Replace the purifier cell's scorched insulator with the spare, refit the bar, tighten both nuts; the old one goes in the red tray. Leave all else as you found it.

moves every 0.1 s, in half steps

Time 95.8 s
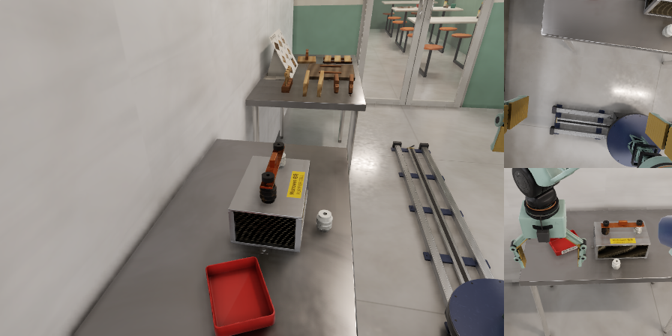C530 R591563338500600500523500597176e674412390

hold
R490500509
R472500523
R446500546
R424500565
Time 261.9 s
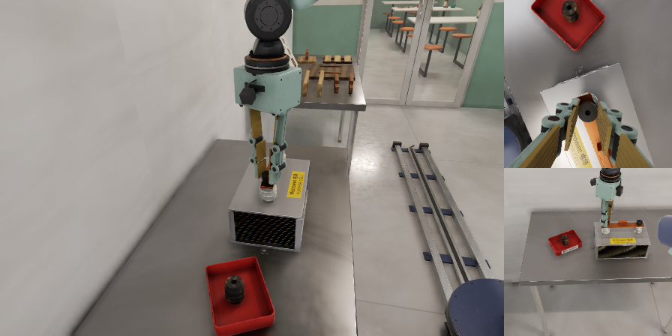C530 R508601416500600499425500566029e609454422

R504500501501586498500
R506500502503586499500
R506500502501586498500
R506500502501588498500
R506500500501588498500
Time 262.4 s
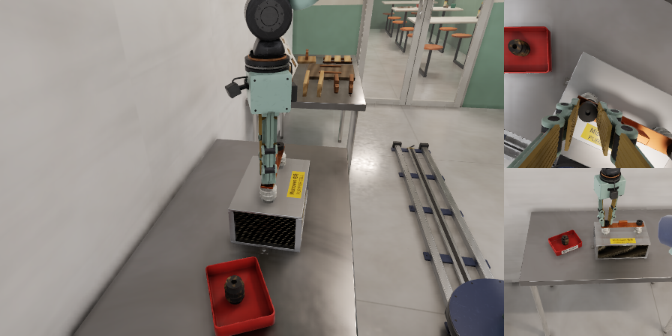C530 R508601417499600500500500600029e609454422

R504500500501588498500
R504500500501586498500
R504500500501586498500
R504500500501586498500
R504500500501586498500
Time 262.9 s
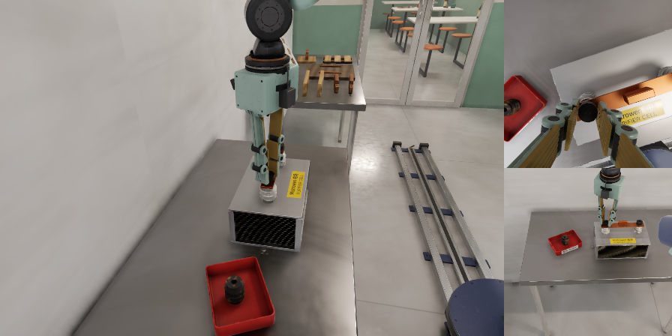C530 R508601417499600500563500577029e609454422

R504500500498588499500
R505500498498586499500
R503500497499586497500
R503500497501586498500
R503500497500586500500
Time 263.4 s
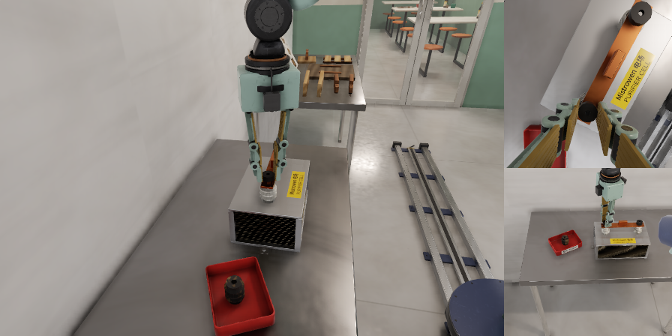C530 R508601417500600501600500504029e609454422

R503500497500586500500
R503500499498588499500
R501500498498588499500
R501500498498586499500
R501500496500562500500
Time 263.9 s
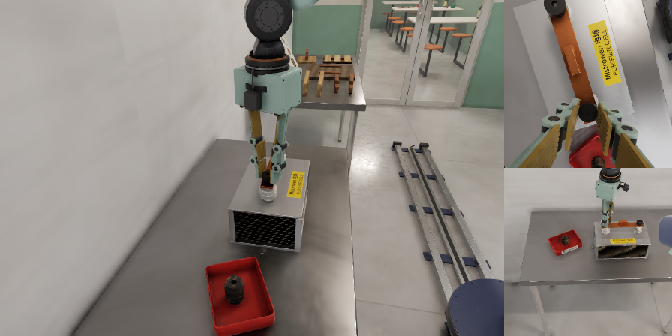C530 R508601417500600500575500434029e609454422

R501500498500528500500
hold
hold
R501500498500502500513
hold
R501500498498488499500
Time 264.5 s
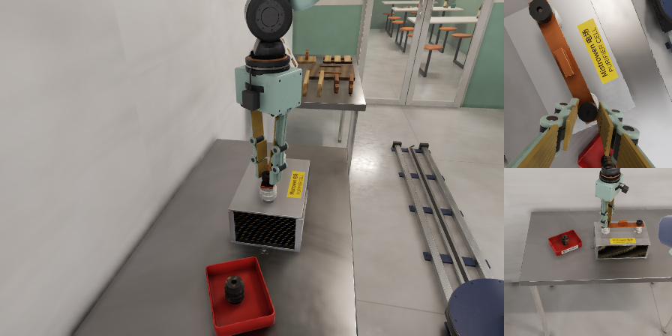C530 R508601417500600500570500429039e609454422

R500500500498468499500
R499500502500442500500
R500500500500424500500
R501500498500414500500
R500500500500414500500
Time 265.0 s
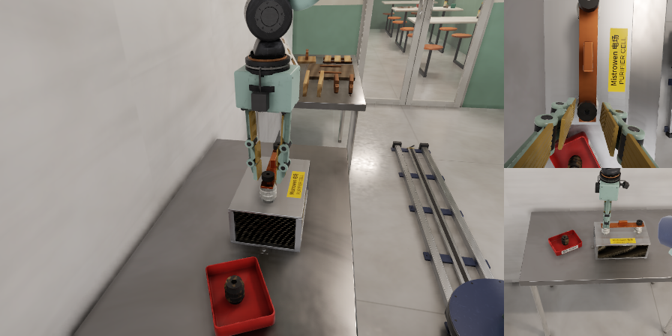C530 R509601417500600500596500473043e609454422

R500500500500414500500
R500500500500412500500
R500500500500412500500
R500500500500412500500
R500500500500414500500
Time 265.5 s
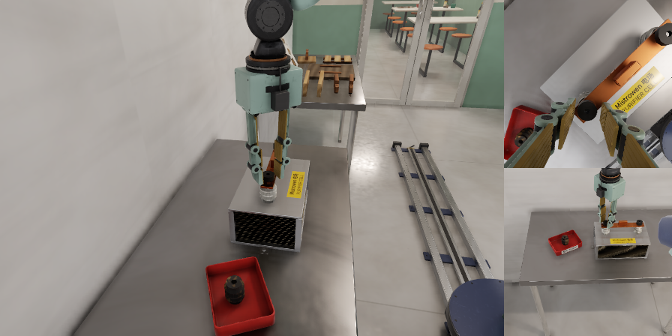C530 R509601417500600500587500549043e609454422

R500500500500414500500
R500500500500414500500
R500500500500414500500
R500500500500414500500
R500500500501414498500
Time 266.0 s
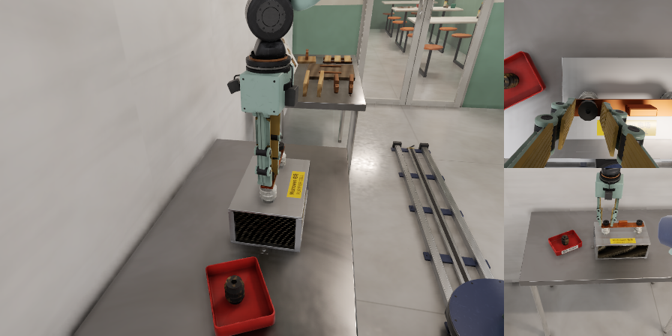C530 R508601416500600500536500593043e609454422

R500500500501412498500
R500502500500412500500
R500500500500414500500
R500498500500414500500
R498500499500414500500
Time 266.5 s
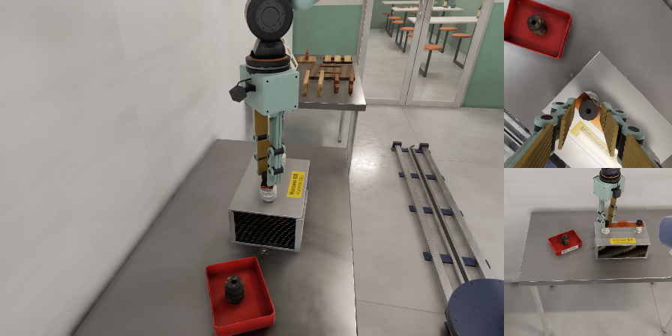C530 R508601416500600500452500588043e609454422

R500500500498414499500
R500500500500414500500
R500500500500412500500
R500498500500412500500
R499498502500414500500
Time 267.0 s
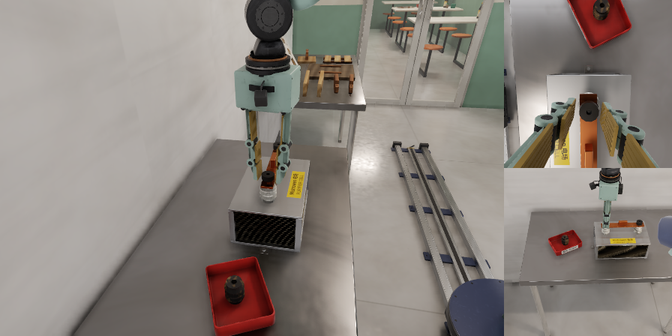C530 R508601416500600500404500529043e609454422

R500502500500414500500
R500502500500414500500
R500500500500414500500
R500500500500414500500
R500498500500412500500
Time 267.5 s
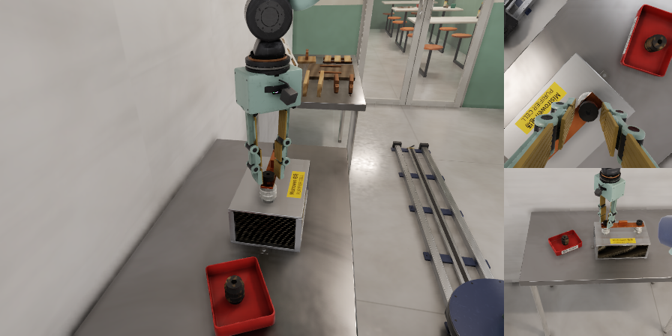C530 R508601417500600500408500461043e609454422

R500500500500414500500
R500500500500414500500
R500500500500414500500
R500500500500430500476
R500500500500462500500
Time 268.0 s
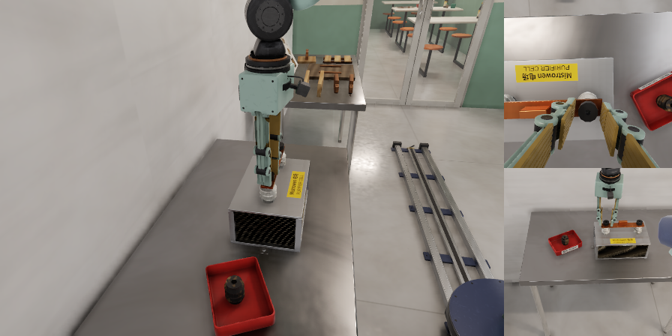C530 R508601417500600500466500406043e609454422

R500500500500506500500
R500500500500550500500
R500500500500576500500
R500500500500586500500
R502500501500588500500
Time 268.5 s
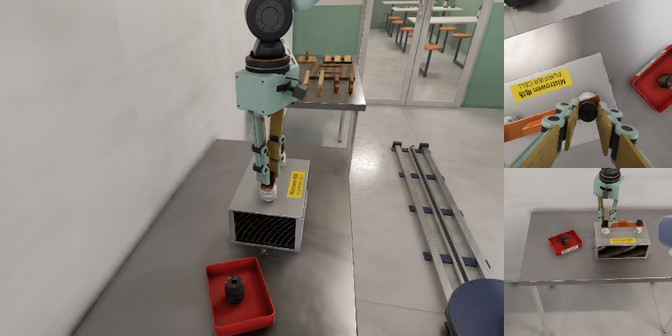C530 R508601416500600500438500422030e609454422

R502500501500588500500
R502500501500586500500
R502500501500586500500
R502500501500586500500
R502500501500586500500
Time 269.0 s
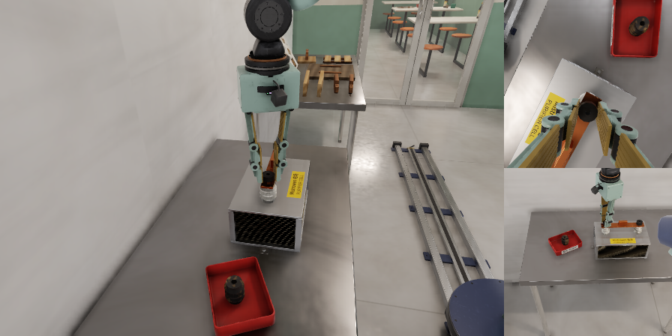C530 R508601416500600500400500496029e608454422

R502500501500586500500
R504500501500586500500
R504500501500586500500
R504500501500586500500
R504500501500586500500
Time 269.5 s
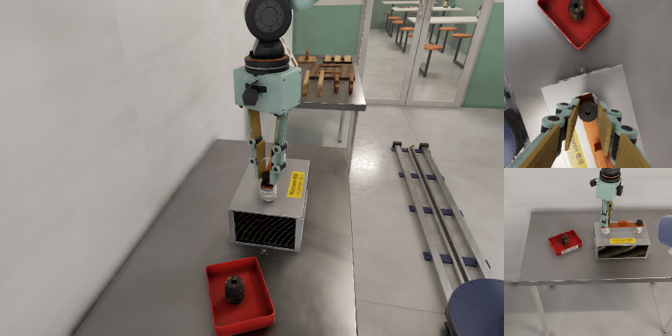C530 R508601416500600500425500566029e609454422

R504500501500586500500
R504500501501586498500
R504500501501586498500
R504500500501586498500
R504500500500586500500
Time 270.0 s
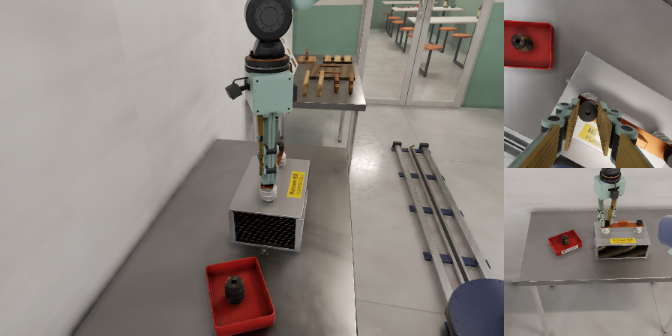C530 R508601417499600500493500600029e609454422

R504500500501586498500
R504500500501586498500
R504500500501584498500
R504500500501586498500
R504500500499586497500
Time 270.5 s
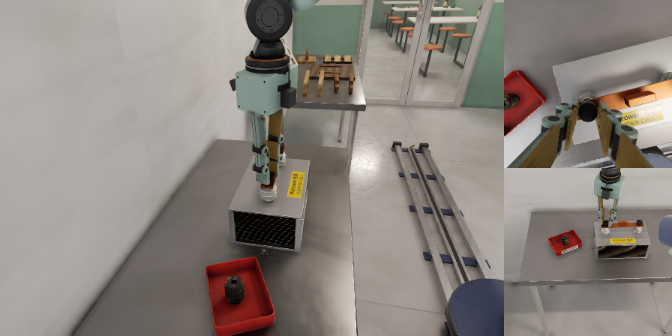C530 R508601417499600500564500577029e609454422

R504500500500586500500
R504500500501584498500
R503500499498584499500
R503500499498586499500
R503500499498586499500
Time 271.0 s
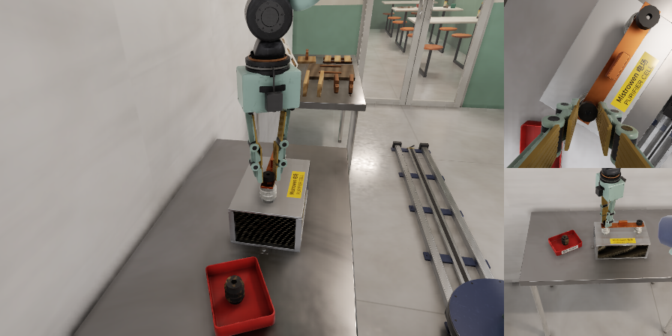C530 R508601417500600500599500511029e609454422

R503500499500586500500
R503500499500586500500
R503500499500586500500
R501500498500584500500
R501500498500562500500
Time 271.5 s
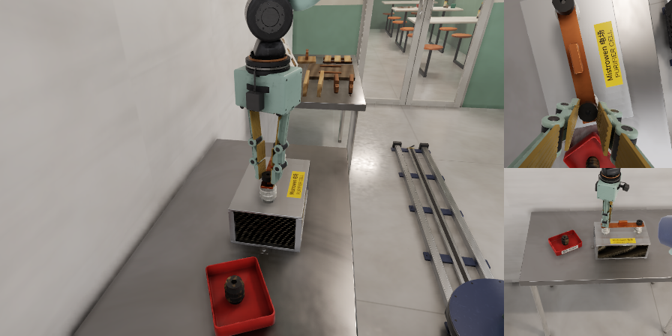C530 R508601417500600500579500439029e609454422

hold
R501500498500506500500
hold
R501500498500500500513
hold
R501500498500502500500
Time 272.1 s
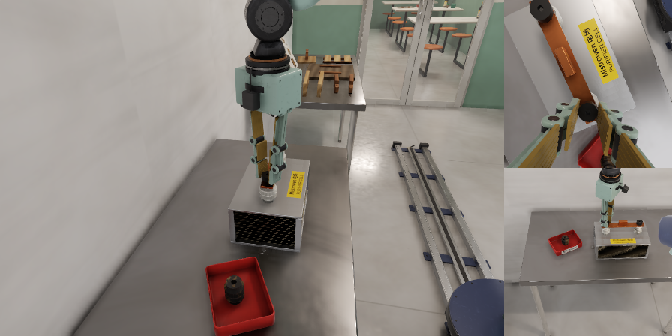C530 R508601417500600500571500429030e609454422

R500500500500492500500
R499500502500476500500
R500500500500450500500
R500500500500428500500
R500500500500416500500
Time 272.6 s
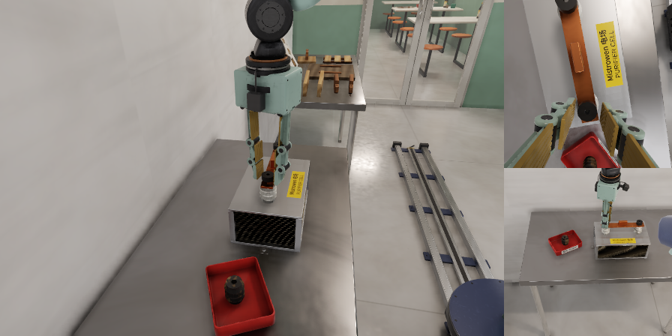C530 R508601416500600500589500454043e609454422

R500500500500414500500
R500500500500414500500
R500500500501412498500
R502500501501412498500
R500500500500414500500
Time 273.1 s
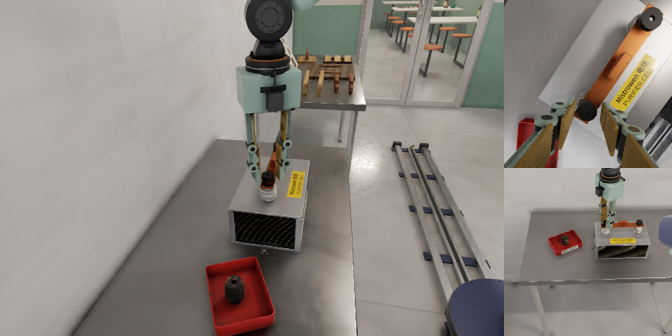C530 R508601417500600500595500530043e608455422

R500500500500414500500
R500500500500414500500
R500502500498414499500
R500498500498412499500
R499500502500412500500
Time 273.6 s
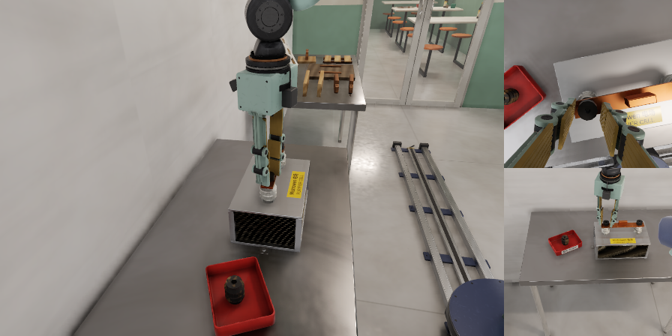C530 R509601417500600500547500588043e609454422

R500500500500414500500
R500500500500414500500
R500500500500414500500
R500500500500414500500
R500500500500412500500
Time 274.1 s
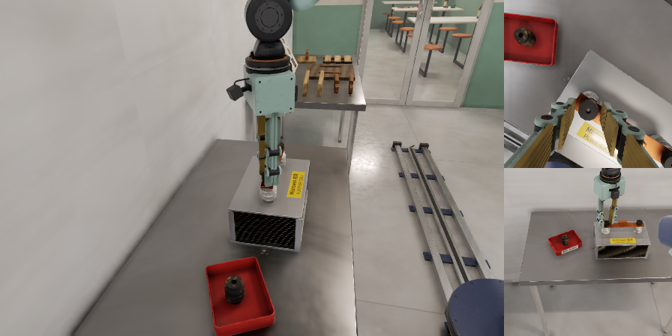C530 R509601417500600500472500596043e608454422

R500500500500412500500
R500500500500414500500
R500500500500414500500
R500500500500414500500
R500500500500414500500
